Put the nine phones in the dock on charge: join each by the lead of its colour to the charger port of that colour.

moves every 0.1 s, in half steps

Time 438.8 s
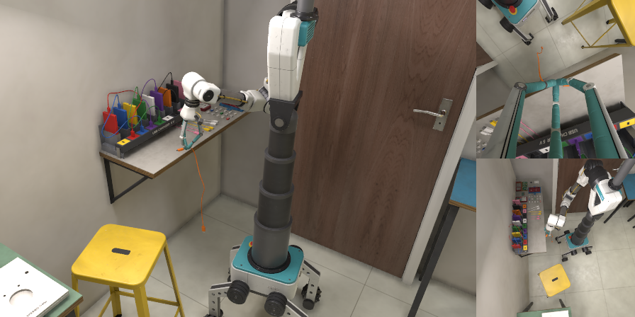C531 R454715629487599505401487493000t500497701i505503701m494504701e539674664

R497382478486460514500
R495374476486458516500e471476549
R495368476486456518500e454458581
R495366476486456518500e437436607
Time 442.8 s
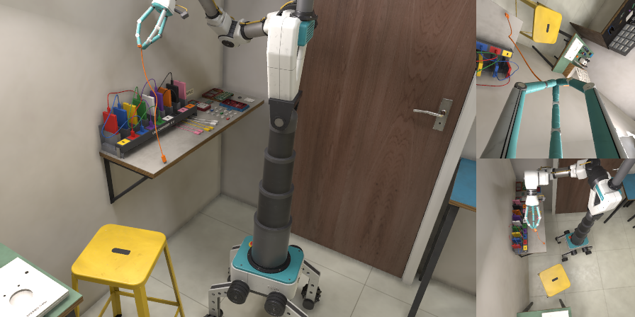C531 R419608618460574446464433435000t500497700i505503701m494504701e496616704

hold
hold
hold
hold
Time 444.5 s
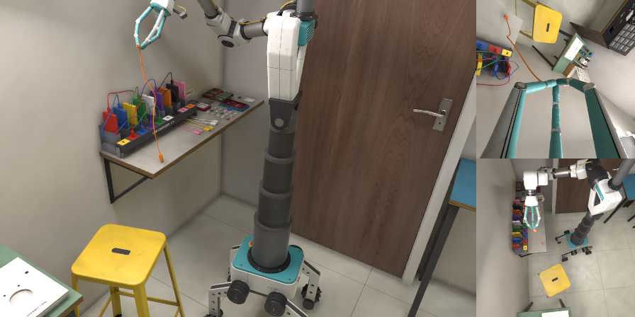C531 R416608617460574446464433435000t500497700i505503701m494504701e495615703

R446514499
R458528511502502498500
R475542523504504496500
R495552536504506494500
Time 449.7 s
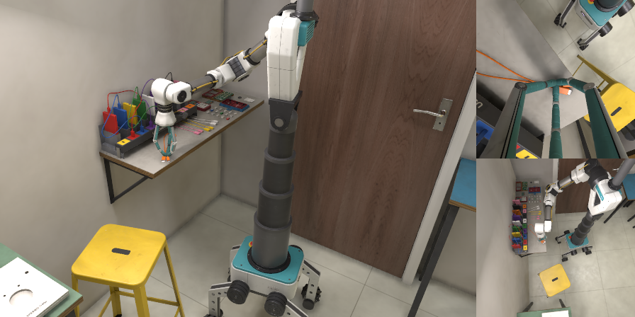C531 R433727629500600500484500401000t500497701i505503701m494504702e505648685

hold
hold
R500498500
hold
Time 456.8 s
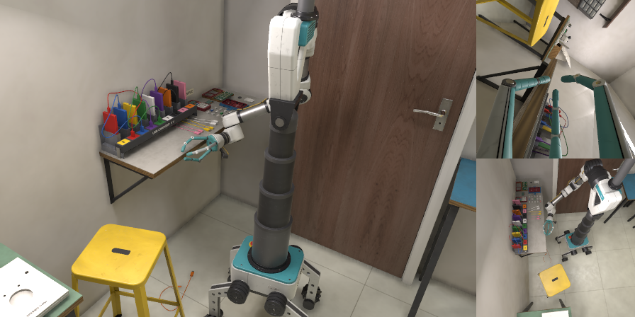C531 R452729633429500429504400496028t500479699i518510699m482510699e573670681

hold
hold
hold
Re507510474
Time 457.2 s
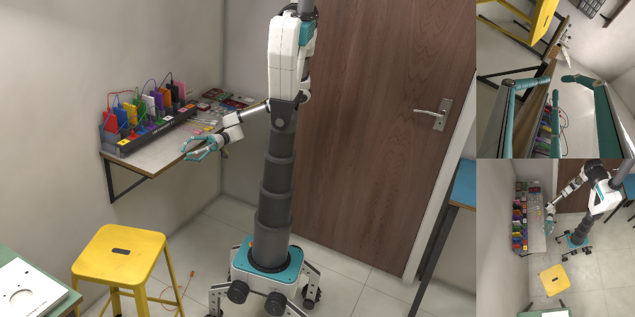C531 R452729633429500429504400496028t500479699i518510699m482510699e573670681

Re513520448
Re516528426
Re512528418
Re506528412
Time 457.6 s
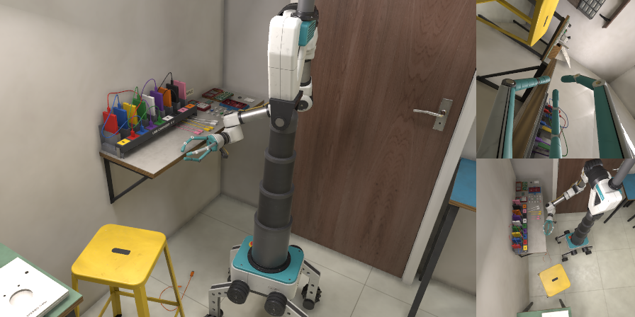C531 R452729633430500429504400496028t500479699i518510699m482510699e575673671

Re498526408
Re488524406
R502500498e486518418
Re489512448
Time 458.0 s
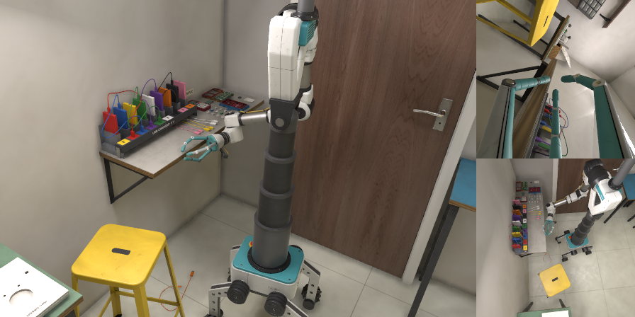C531 R452729633429500429504400496028t500479699i518510699m482510699e574677655

hold
hold
hold
hold
R504498496
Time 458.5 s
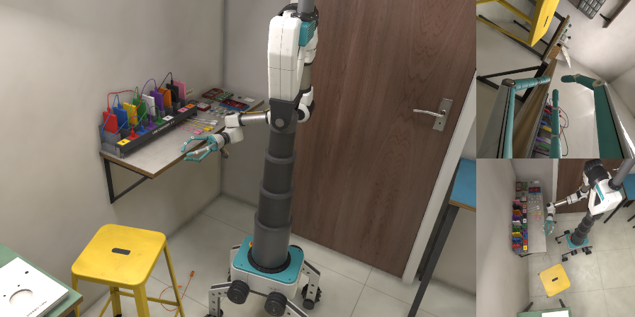C531 R452729633429500429504400496028t500479699i518510699m482510699e573678652

R518498488
R539498479504500498500t500502500i498499500m502499500
R557500479518498486500t500503499i496498499m505497499
R564500484535496471500t500501500i499499500m501499500
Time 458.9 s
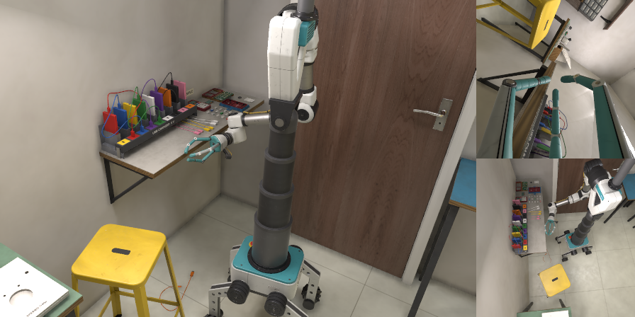C531 R457730631430504429502400493025t500481699i516509699m484509699e579677650

R558498499551494457500t500503499i497498499m503498499
R544496509561492451500t500506499i493496498m507496498e583464548
R532494515565492448500t500500501i499500500m501500500e549474541
R524494517567492448500i503502501m497502501e515490524
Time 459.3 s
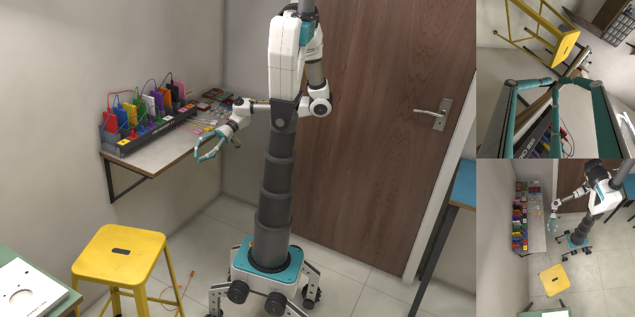C531 R466733631440544433477411461014t500485698i511506698m489506698e594672657

R520496518569494446500i505503502e486504510
R520500518571494446500t500499500e456516501
R520504520571494444500e432522496
R518506518571494446500e412526494
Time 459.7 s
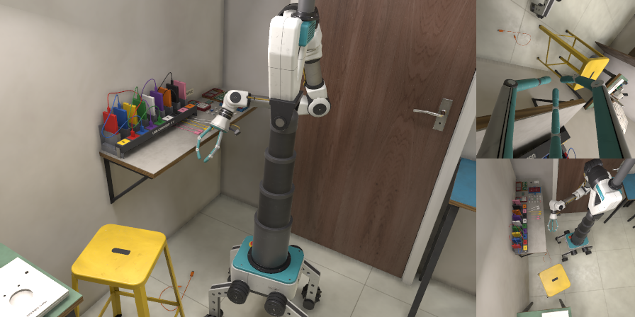C531 R472736635463582456456443430024t500482700i516509699m485509699e589674657

R518506518567494448500
R518508516563494449500
R516506512553496459500
R514506508541496469500
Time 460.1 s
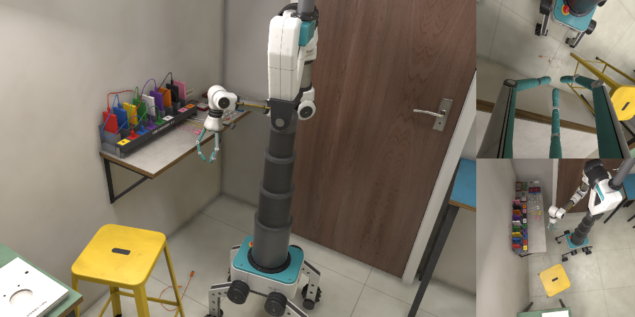C531 R476739640488598485449481416024t500482700i516509699m484509699e573678656

R510502504526498481500
R506500502
hold
hold
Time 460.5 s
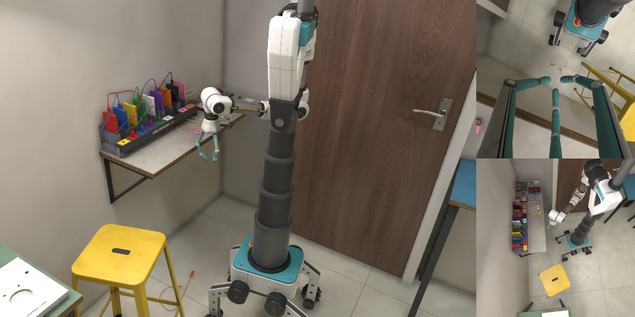C531 R478739642500600500449500414024t500482700i516509699m484509699e567678655

hold
hold
B499501504
B495506514
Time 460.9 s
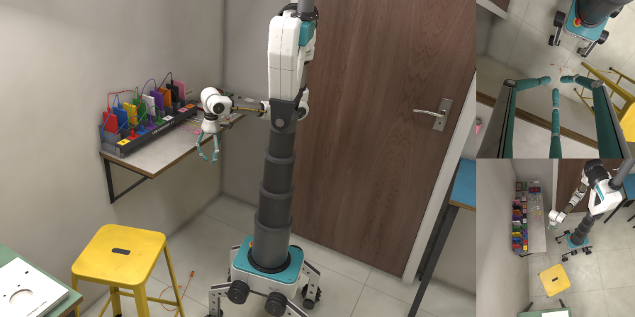C531 R478739641500600500449500414024t500482700i516509699m484509699e567678655

B489512529
B483517544
B478521557
B475524565
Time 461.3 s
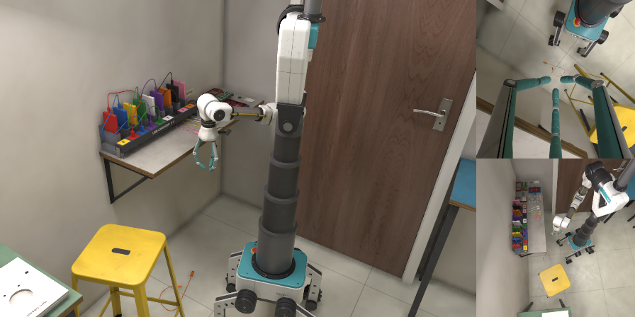C531 R477739621500600500462500407024t500482700i516509699m484509699e563678648

B474525569
B474525570
B475524567
B477521560
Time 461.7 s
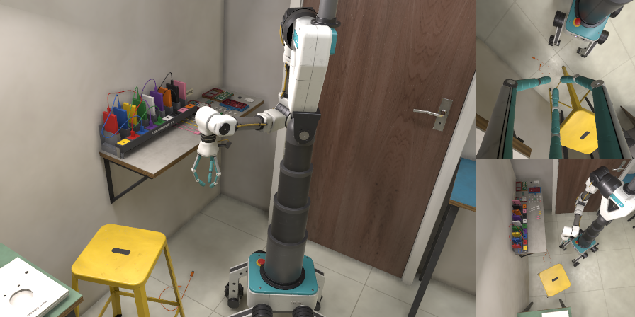C531 R479739591500600500482500402024t500482700i516509699m484509699e558678636

B481518550
B486513537
B492508521
hold
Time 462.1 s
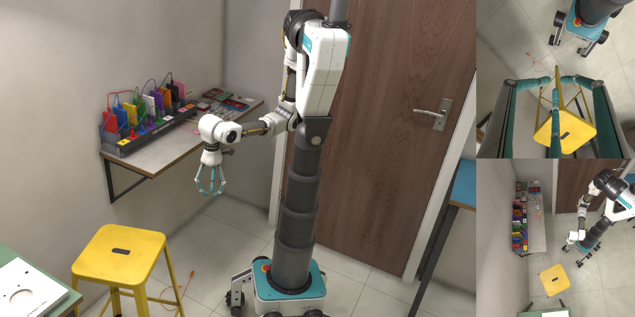C531 R483739578500600501491500400024t500482700i516509699m484509699e557678630

hold
hold
hold
hold
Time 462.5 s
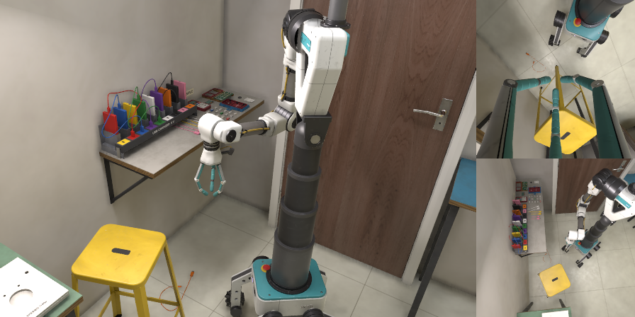C531 R483739580500600500491500400024t500482700i516509699m484509699e557678630

hold
R502498496
R502500498
R502506498e498506508
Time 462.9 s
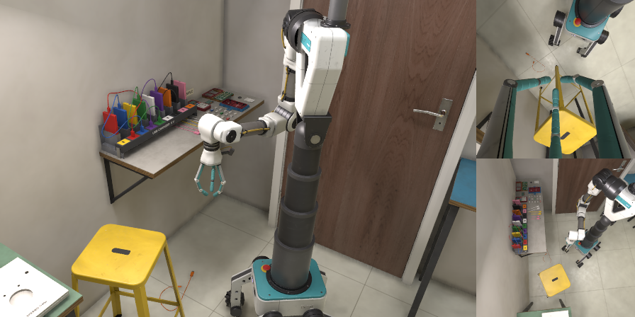C531 R483739579500600500491500400024t500482700i516509699m484509699e557678630

R502514498e496514510
R502522500e494524512
R500530500e494530512
R502538498e494538512
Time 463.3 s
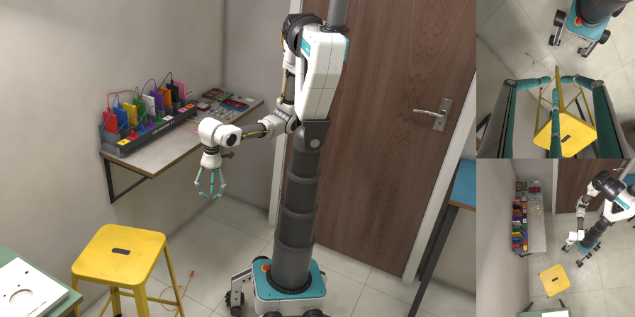C531 R483744579500600500491500400024t500482700i516509699m484509699e556681631

R502546498e494544512
R502554498e494548512
R502560498e496550512
R502562498e496550510
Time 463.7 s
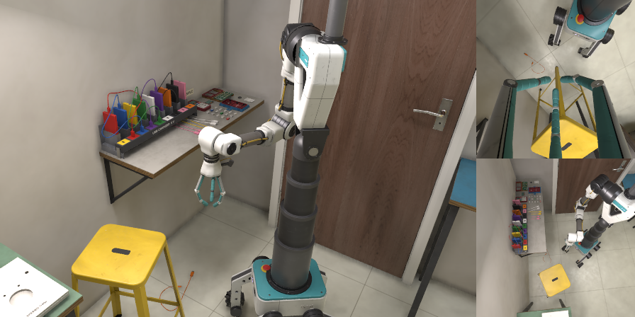C531 R483753579500600500491500400024t500482700i516509699m484509699e555689633

R502556500e498550510
R502550500e498550508
R502548498e498550508
R502550498e496550508
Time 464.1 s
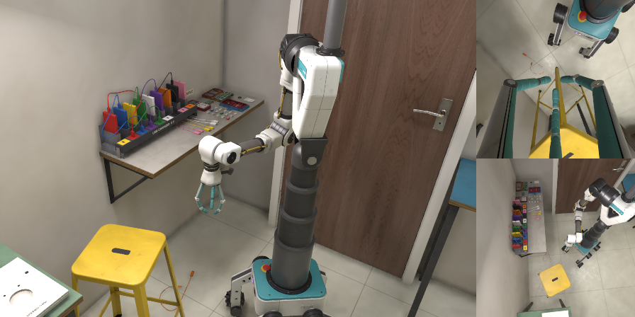C531 R483762579500600500491500400024t500482700i516509699m484509699e554698634

R502552498e496550508
R502550498e496552506
R502550498e496552506
R502550500e496552506
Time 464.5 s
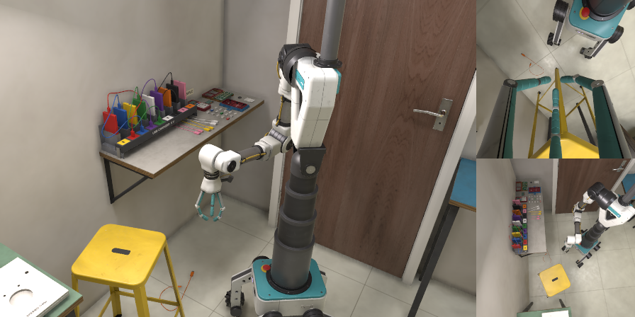C531 R483772579500600500491500400024t500482700i516509699m484509699e554707635

R502552500e496552508
R502552500e496552506
R502554498e496552506
R502552498500500500500e496552506
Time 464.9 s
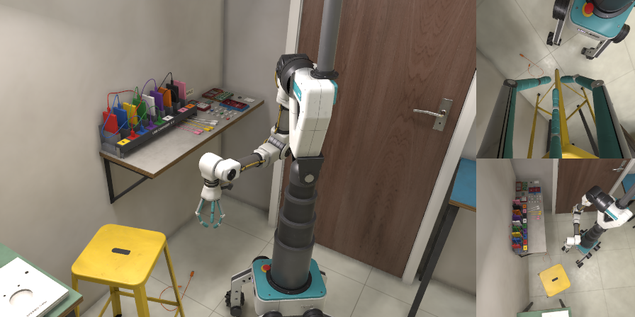C531 R483781579500600500491500400024t500482700i516509699m484509699e553715636

R502552498e496552506
R502550498e496552506
R504550498e496552506
R504554500e496552506
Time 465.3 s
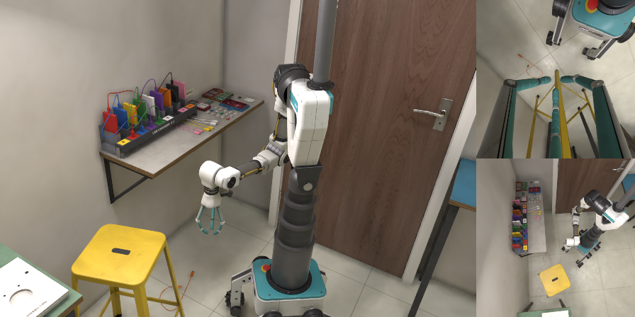C531 R483790579500600500491500400024t500482700i516509699m484509699e553724637

R504554500e496552506
R502552500e496552506
R502552498500500500500e496552506
R502552500e494552506
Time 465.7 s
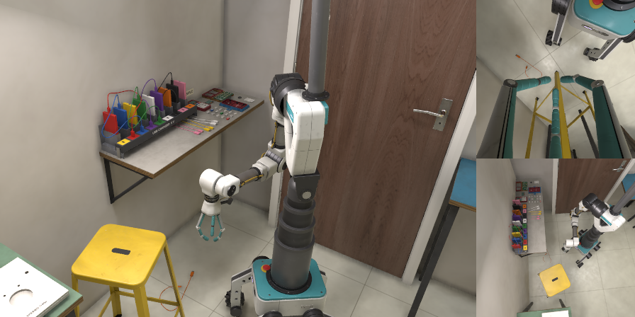C531 R483799579500600500491500400024t500482700i516509699m484509699e552733638

R502554500e494552506
R502552500e494552506
R502552498e494552506
R502554498500500500500e494552506
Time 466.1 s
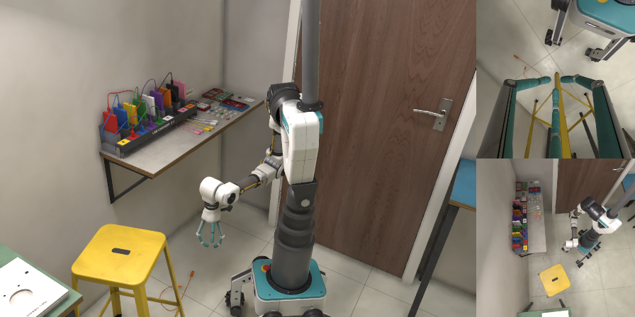C531 R484809579500600500491500400024t500482700i516509699m484509699e551742639

R502554498e494552506
R502552500e494552506
R502550500e494552506
R502552500e494552506
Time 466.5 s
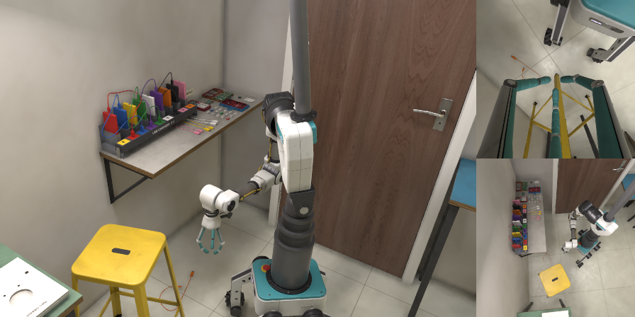C531 R484817579501600500491500400024t500482700i516509699m484509699e551751639

R502554500e494552506
R500552498500500500500e492552508
R500552498e492552508
R500552498e492550508
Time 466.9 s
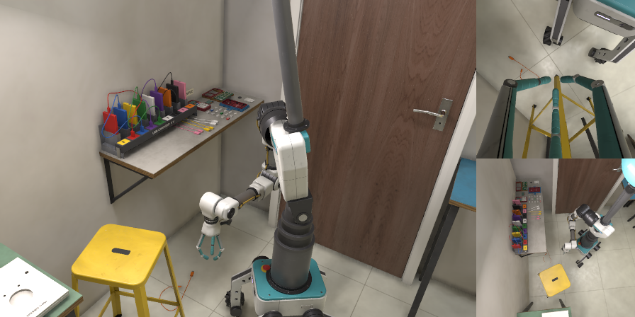C531 R483827579501600500491500400024t500482700i516509699m484509699e549760640

R502550500e494548508
R500548500e494548508
R500544500e492548508
R498538498e492548508
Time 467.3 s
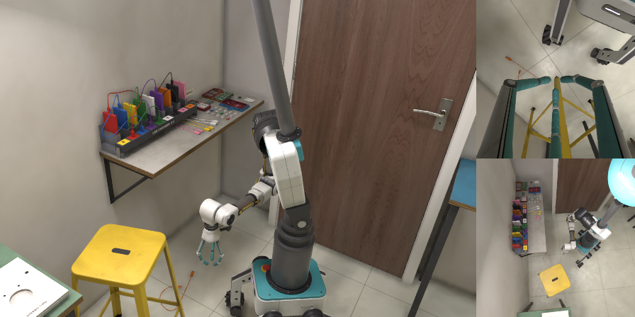C531 R483835579501600500491500400024t500482700i516509699m484509699e548768642

R498530498e492542508
R500522498500500502500e492532508
R500514500e494518508
R498506500e494508508
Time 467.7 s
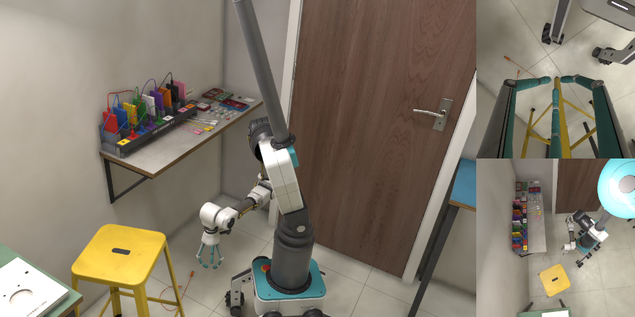C531 R483839579500600500491500400024t500482700i516509699m484509699e547774643

hold
hold
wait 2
R502502498
R504510498e496506506
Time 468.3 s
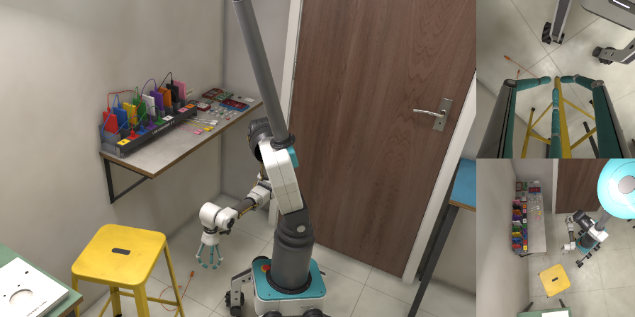C531 R483839579500600500491500400024t500482700i516509699m484509699e547774643

R508524500e492518510
R508544500500500498500e488534516
R508558500e488544516
R504570500500500498500e486548514
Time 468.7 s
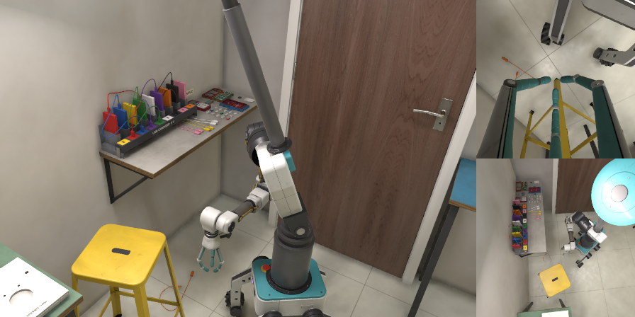C531 R484846579501600500491500400024t500482700i516509699m484509699e545779645

R504564500e488548512
R502558500e490548510
R502552498e492548508
R500552498e490548508
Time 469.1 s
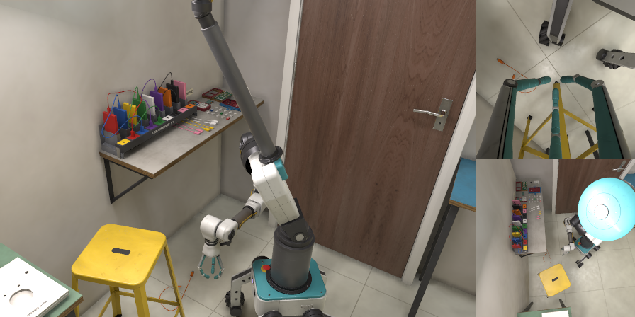C531 R484855579502600500492500400024t500482700i516509699m484509699e544787647

R498550498e490548508
R496546500500500502500e490546508
R494534500e490544506
R492518500500500504500e490530506
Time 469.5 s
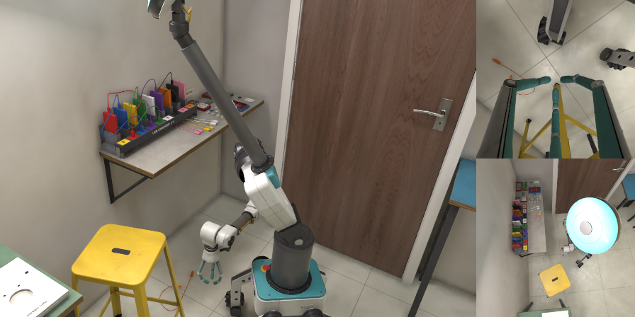C531 R484865579501600500491500400024t500482700i516509699m484509699e542795648

R494504498
hold
hold
hold
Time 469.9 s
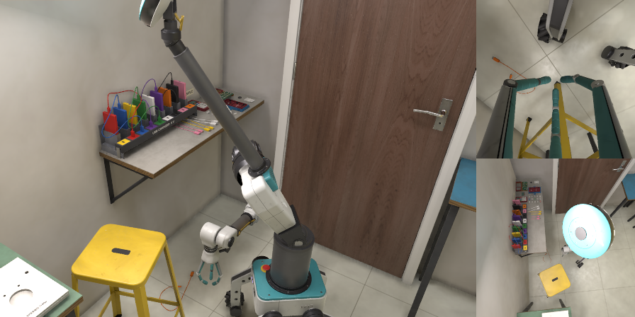C531 R482865579500600500491500400024t500482700i516509699m484509699e541797648

R492510514t500502500i498499500m501499500
R479522530500498500500t500505500i496498500m504498500
R463536549500496500500
R450546565500494500500t500503499i496497499m504498499
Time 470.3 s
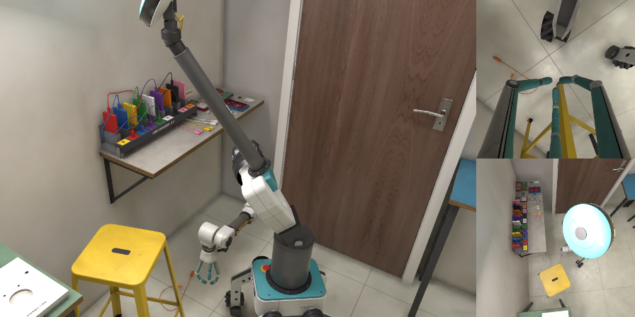C531 R480868583500600500492500400016t500486700i513507699m487507699e540796651

R440554577500492500500t500507498i491495497m508495497
R434560584500492500500t500500501i500499500m500500501
R434562586500492500500t500498501i502501501
R432562588500492500500m496502502
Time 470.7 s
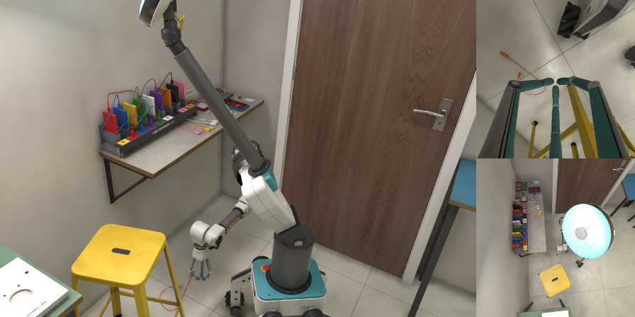C531 R469878597500600500497500400011t500488700i510505699m490506699e533792660

R430564584500492500500
R428568582500492500500
R428574576
R428578570500494502500
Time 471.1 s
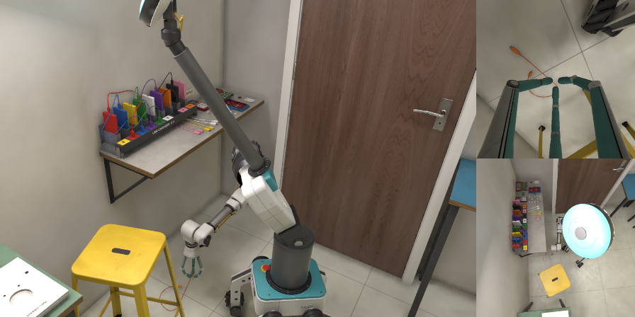C531 R457890611501600500501500400014t500486700i511506699m489507700e525790664

R429582562
R427586556
R427590548
R427592542
